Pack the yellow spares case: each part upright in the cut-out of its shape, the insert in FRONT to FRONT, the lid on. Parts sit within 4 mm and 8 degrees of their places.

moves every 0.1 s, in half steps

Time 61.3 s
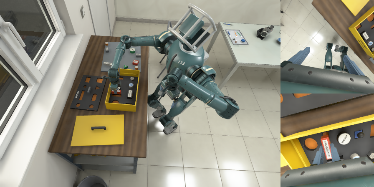C554 R460763435501600500510500600021e479697508 L545702380500600500452500588110e610666346

R497532501
R499516502
R500506500
hold
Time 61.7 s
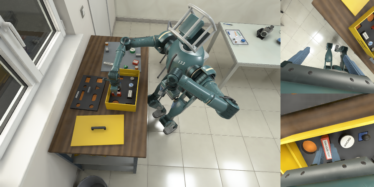C554 R460768436500600500510500600021e479699508 L545702380500600500452500588110e610666346

hold
hold
R499502502
R499506502499500502500
R499510502
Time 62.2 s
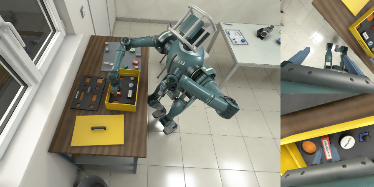C554 R460769436500600499510501600021e479700508 L545702380500600500452500588110e610666346

R500512500
R500516500
R502520501e500502496
R500516500
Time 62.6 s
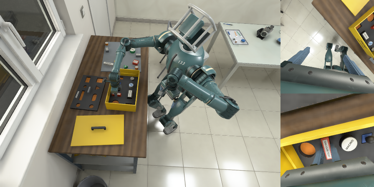C554 R460773436500600499510501600021e479701508 L545702380500600500452500588110e610666346

R500510500
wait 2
R500500500
hold
R500500500500500500510
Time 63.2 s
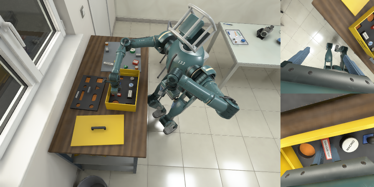C554 R460774436500600499510501600021e479701508 L545702380500600500452500588110e610666346

R500500500500500500508
hold
hold
R500498500
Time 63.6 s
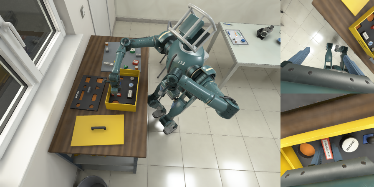C554 R460774436500600499510501600029e479701508 L545702380500600500452500588110e610666346

R500482500
R501462503
R504442509500498500500
R507428517500494500500
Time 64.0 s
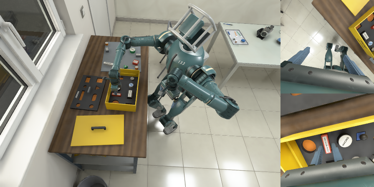C554 R460764437500600499509501600029e479697509 L545702380500600500452500588110e610666346

R513426536500486500500
R520430556500478500500
R527444577500470500500
R531462591501466498535
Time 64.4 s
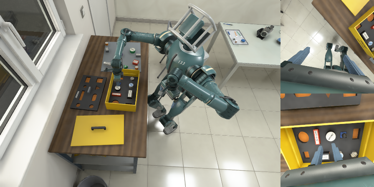C554 R465751450499600499490501600030e479690523 L545702380500600500452500588110e610666346

R533478596503464499500
R535490597503464499500
R536500598501462498500
R535506597501462498500
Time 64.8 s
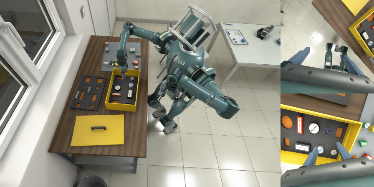C554 R473748471500600499464501593064e484690544 L545702380500600500452500588110e610666346

R535510597501462498500
R535512597502462501500
R535512597502462501500
R533512596501462498500
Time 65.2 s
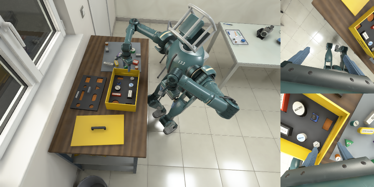C554 R480751492499600499439500579064e494693564 L545702380500600500452500588110e610666346

R531512595501462498500
R529510595501464498500
R528510596503464499500
R526510597502462501500
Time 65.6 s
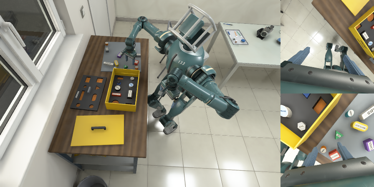C554 R487753513500600500420500560064e513698581 L545702381500600500452500588110e610666346

R525510599500462500500e610524558
R527512600501462498500e617528552
R531512600501462498500
R534514599503462499500
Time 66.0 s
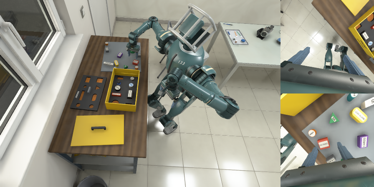C554 R493755535500600500406500535064e538703592 L545701381500600500452500588110e610666346

R540516596502462501500
R543516590500464500500e623516506
R541518580501468498500
R534522565501472498500
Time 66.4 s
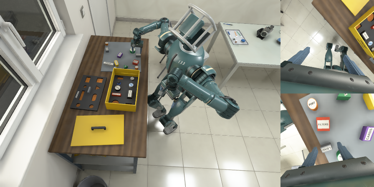C554 R502759553500600500401500511064e563706594 L546702381500600500452500588110e610666346

R524528549502478501500
R517530536502484501500
R508530520e518506496
R502526505
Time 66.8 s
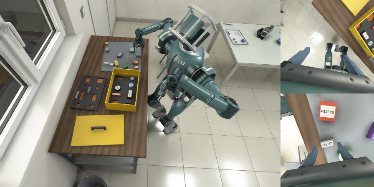C554 R505765560500600501400500501064e573705592 L546702380500600500452500588110e610666346

R500514500500500500500
hold
R500500500
hold
R498502499
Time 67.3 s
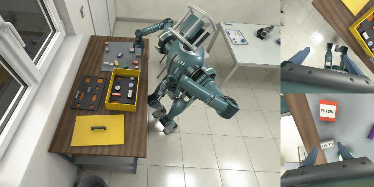C554 R505766560500600501400500501064e573706592 L545702380500600500452500588110e610666346

R500510500
R500520500
R500526500
R500524500
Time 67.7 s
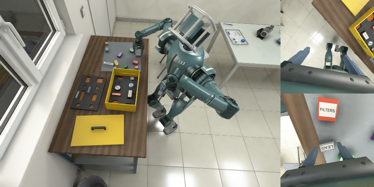C554 R505771560500600501400500501064e572705593 L545702380500600500452500588110e610666346

R500518500
R498510499498500499492
R500506500
hold
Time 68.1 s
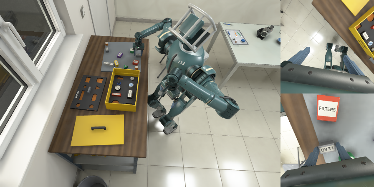C554 R505773560501600500400501501056e571705593 L545702380500600500452500588110e610666346

R500500500499500502492
hold
R500500500500500500492
hold
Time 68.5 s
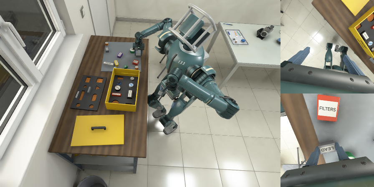C554 R505773560500600500400500501050e572705593 L545702380500600500452500588110e610666346

hold
hold
R500482500e503504499
R499464497e504500500
R498440490502500501500e502500501
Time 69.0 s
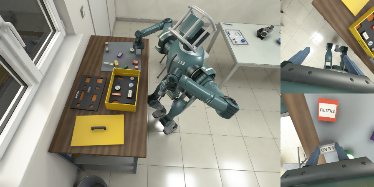C554 R505768560500600500400500501050e572706593 L545702381500600500452500588110e610666346

R496424482e487496502
R490422463e465496506
R483430446e439496509
R473444427500502500500e409494509
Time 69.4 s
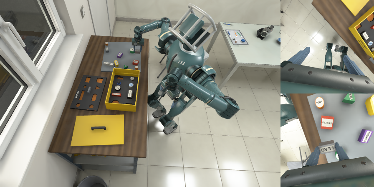C554 R502753550500600500400500502050e565705594 L545702381500600500452500588110e610666346

R466458414e387490504
R462470405500502500500e370486493
R464480402
R470488398
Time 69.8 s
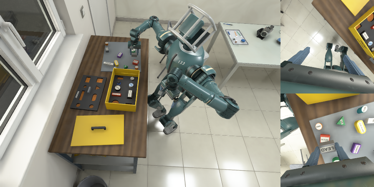C554 R494747529500600500400500503050e539702593 L545701381500600500452500588110e610666346

R481494395500502500500
R491496393
R499498391497502501500
R504498394
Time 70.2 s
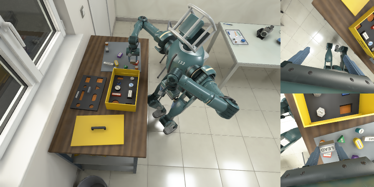C554 R492747506501600500400501504050e513697582 L545702381500600500452500588110e610666346

R509498392499502502500
R509498392500502500500e407476402
R507496393500502500500
R500496392
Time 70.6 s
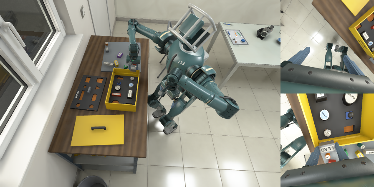C554 R494747483501600501400500505050e492693561 L545702381500600500452500588110e610666346

R496498392497502501500
R490498391
R487496391498502499500
R487496391500502500500
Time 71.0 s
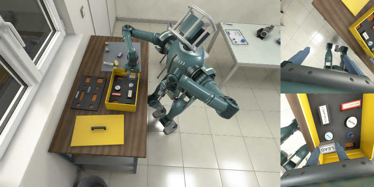C554 R492748459501600500400501507050e481691537 L545702380500600500452500588110e610666346

R484498392499502502500
R485500391497502501500e491494396
R484504392e499496398
R483508394499502502500
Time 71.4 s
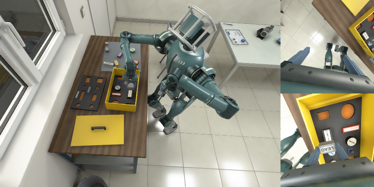C554 R489749436501600499400501508050e479691514 L545702380500600500452500588110e610666346

R484516397
R485528404
R486538418498502499500
R489546440
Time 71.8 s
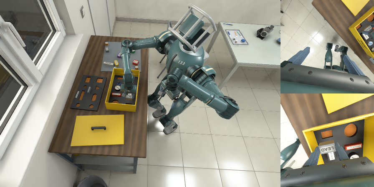C554 R487756416501600499401501510050e482695494 L545702380500600500452500588110e610666346

R491550461
R492548480
R495540493
R496526498
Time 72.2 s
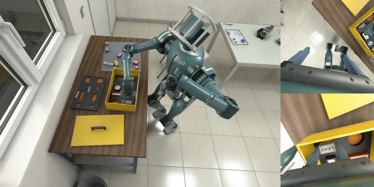C554 R486766412501600499400501510050e484700488 L545702380500600500452500588110e610666346

R497514501
hold
hold
hold
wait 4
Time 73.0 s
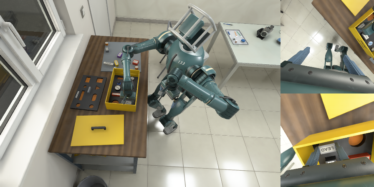C554 R486768412501600499400501510050e484702488 L545702380500600500452500588110e610666346

R502500501
R502506501499500502500
R502510501
R502510501
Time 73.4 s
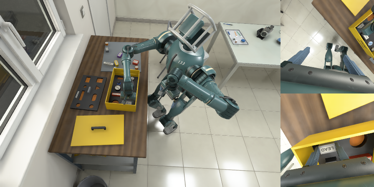C554 R486770413500600499400500510050e484702488 L545702380500600500452500588110e610666346

R500514500
R500516500
R500512500
R500506500
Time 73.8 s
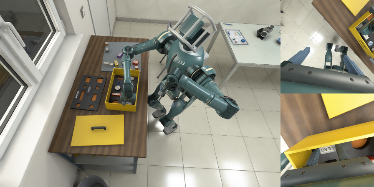C554 R486773413500600499400500510050e484704488 L545702380500600500452500588110e610666346

R500502500
hold
hold
R500500500500500500510
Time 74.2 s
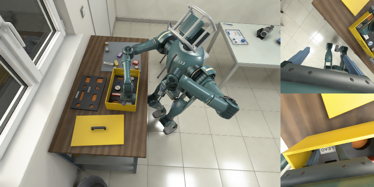C554 R486774413500600499400500510051e484704488 L545702380500600500452500588110e610666346

R500500500500500500507
R502500501
hold
R500496500
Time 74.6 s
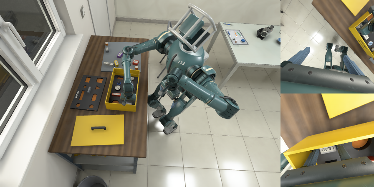C554 R486773413500600499400500510057e484704488 L545702380500600500452500588110e610666346

R500482500
R500464500
R500442504
R500426509500502500500
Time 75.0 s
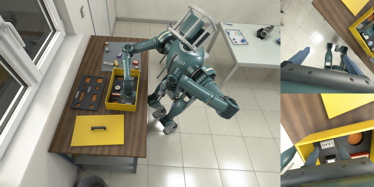C554 R486764413500600498401500510057e484701489 L545702380500600500452500588110e610666346

R501416523500508500500
R501418541502512501500
R501434562503518499500
R502454578501524498515
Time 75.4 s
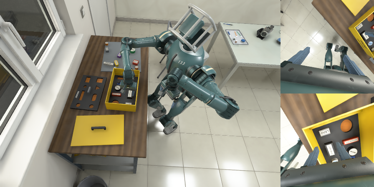C554 R486748423500600499402500521057e481692497 L546702380500600500452500588110e610666346

R503476594500530500500
R501492605500534500500e488486604
R503502610501534498500
R502506612501534498500
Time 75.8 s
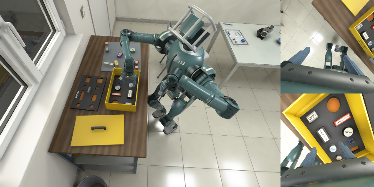C554 R487746446500600499410501544072e479689519 L545702380500600500452500588110e610666346

R502510612503534499500
R503508610503534499500
R503508610501536498500
R502508612501536498500
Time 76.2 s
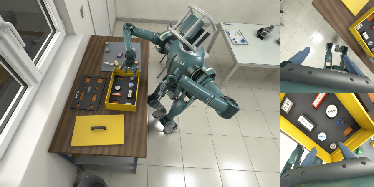C554 R487748470500600499425501566072e483691543 L545702380500600500452500588110e610666346

R500508611501534498500
R500508608502534501500
R498508607502534501500
R499506610501534498500
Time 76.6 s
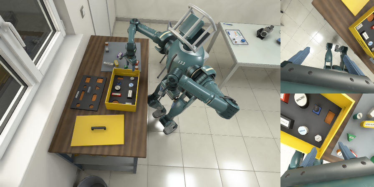C554 R487749493500600499444500583072e496694566 L545702380500600500452500588110e610666346

R496506611501536498500
R497506609501534498500
R500506608502534501500
R501506609502534501500
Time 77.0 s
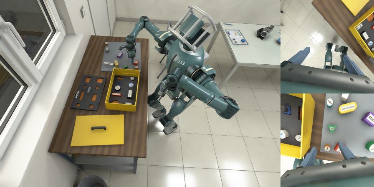C554 R487750517500600500467500594072e517698584 L545702380500600500452500588110e610666346

R502506607501534498500e607522550
R505508607501532498500
R507508607502534501500
R509508608502534501500
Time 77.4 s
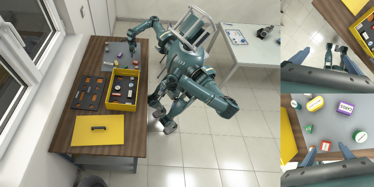C554 R489752541500600500492500600072e540702593 L545702380500600500452500588110e610666346

R506510609500534500500e591516512
R504512608500534500500e579514505
R502516603500534500500e563506501
R503520597503532499500e550504499
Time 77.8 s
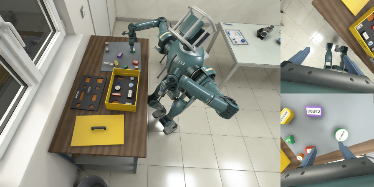C554 R490755564500600500517500599072e558704594 L546702380500600500452500588110e610666346

R502524582502526501500e538506497
R501528566502520501500e524504497
R499534545500514500500
R499538529500510500500
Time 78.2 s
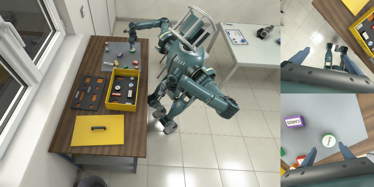C554 R490761577500600500531500595072e564705594 L545702380500600500452500588110e610666346

R500536513
R500528504
R500514500
hold
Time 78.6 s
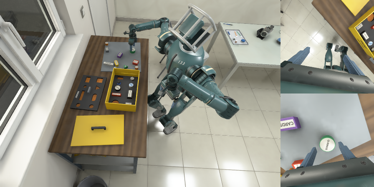C554 R490766578500600500532500595072e564705594 L545702380500600500452500588110e610666346

hold
hold
R500510500
R500522500
R500528500e498508499
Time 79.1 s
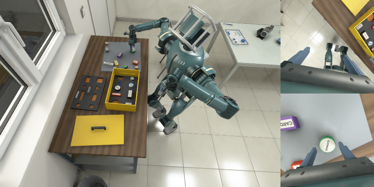C554 R490768578500600500532500595072e564705594 L545702380500600500452500588110e610666346

R500526500
R500518500
R500510500502500501495
hold
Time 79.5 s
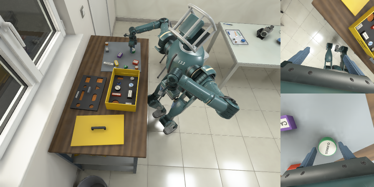C554 R491773578500600501532499595068e564706594 L545702380500600500452500588110e610666346

R500502500500500500495
hold
R500502500500500500495
hold
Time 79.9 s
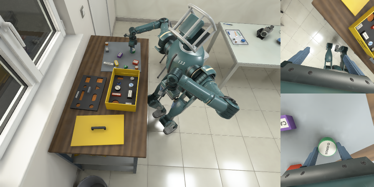C554 R491773578500600501532499595058e564706594 L545702380500600500452500588110e610666346

R500500500500500500495
hold
hold
R500482500
